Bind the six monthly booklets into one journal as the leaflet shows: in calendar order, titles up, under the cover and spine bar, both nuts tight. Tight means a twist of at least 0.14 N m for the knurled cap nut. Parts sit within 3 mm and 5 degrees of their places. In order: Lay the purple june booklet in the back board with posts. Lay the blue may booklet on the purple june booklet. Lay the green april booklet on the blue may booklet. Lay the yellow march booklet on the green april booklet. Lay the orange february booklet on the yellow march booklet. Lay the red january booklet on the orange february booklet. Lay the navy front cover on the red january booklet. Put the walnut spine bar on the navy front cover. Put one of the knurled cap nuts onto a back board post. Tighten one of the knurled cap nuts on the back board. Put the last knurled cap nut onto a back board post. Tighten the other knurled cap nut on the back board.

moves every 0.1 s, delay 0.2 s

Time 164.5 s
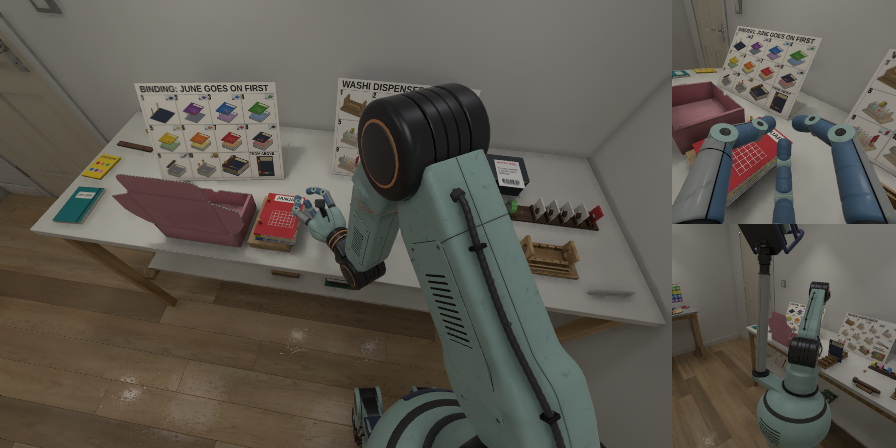C556 R485644365445512583580536548023t500481647i517510647m482510646e526550308 E500556

R523468518518488491500
R528471518519489491500
R532476518519489490500
R535480516518490489500
R539486513518491488500
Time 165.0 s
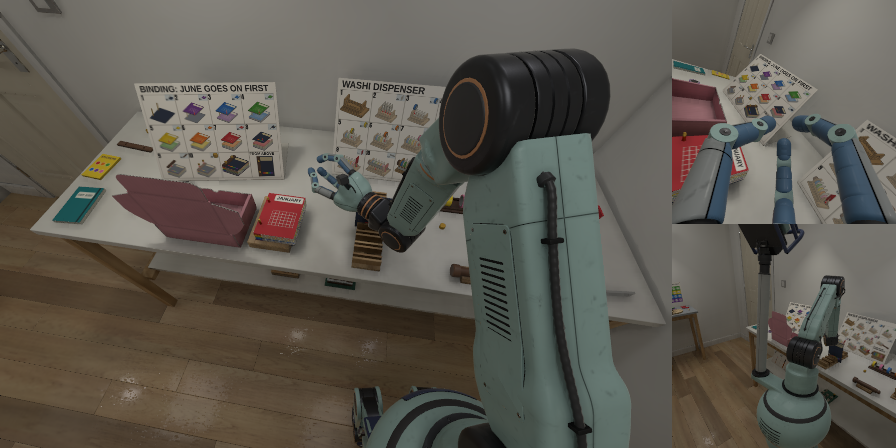C556 R496623374426498568568501574023t500481647i517510647m483510646e545541307 E500556

R541490511518492487500
R543495508517492487500
R544500505516492486500
R545506502515492486500
R545510499514492485500
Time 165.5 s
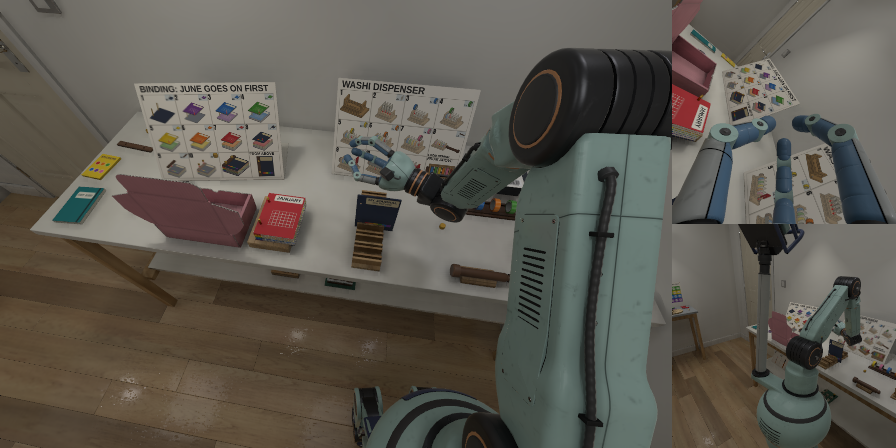C556 R518617379415497553550460577023t500481647i517510647m483510646e563541308 E500556

R545514495513492485500
R544519492512491485500
R542525489511490484500
R539530486510490484500
R533534483509489486500
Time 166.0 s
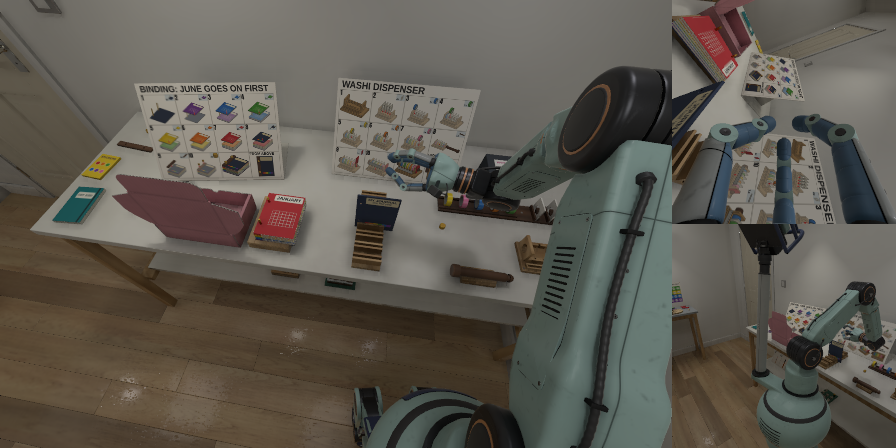C556 R543626376409510539522431569023t500481647i517510647m483510646e580545308 E500556

R527540480508488486500
R517545477506487487500
R507544476505487489500
R501536480503490492500
R497524487501493495500
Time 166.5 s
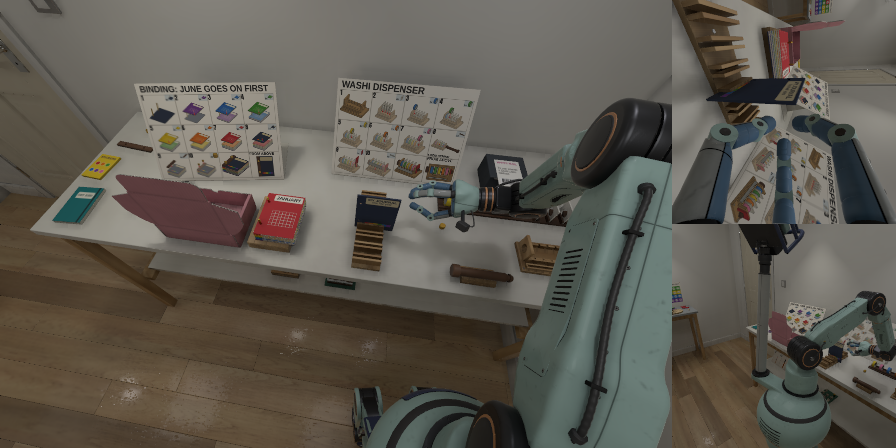C556 R557648365407529521488419558023t500481647i517510647m483510646e591555310 E500556

R496512493501496497500
hold
hold
hold
hold
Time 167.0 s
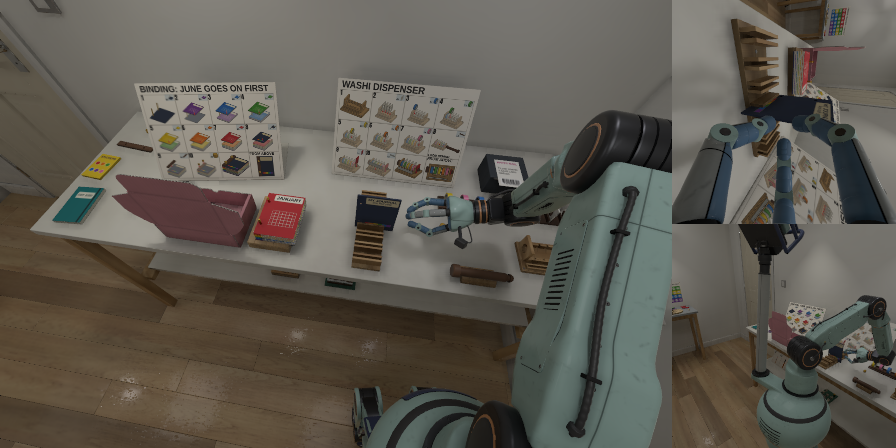C556 R557657359407534514478419554023t500481647i517510647m483510646e592560313 E500556

R490503502
R480506504500500499500
R478507504
R480507503
R485506502
R491503502t500505500i496498500m504498500
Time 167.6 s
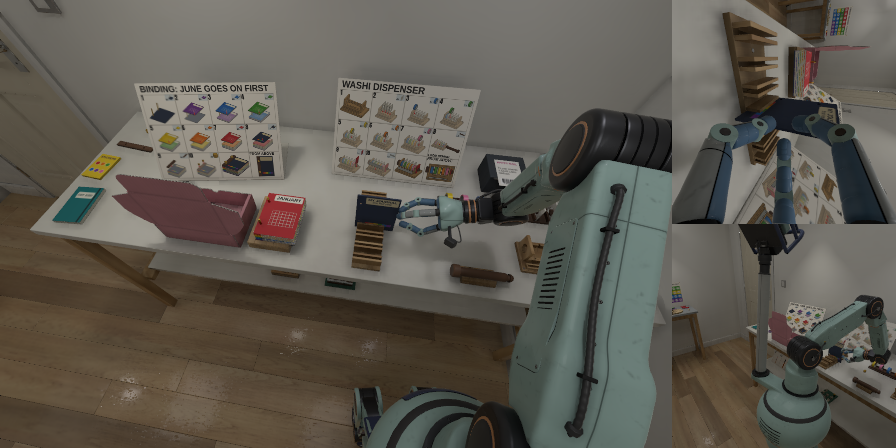C556 R550659361407535514477419554023t500481647i517510647m483510646e588561314 E500556

R495501501
R498501500t500505500i496498500m504498500
Rt500505500i495497500m504498500
R500500500t500505500m504498500
R499500500t500505500i495497500m504498500
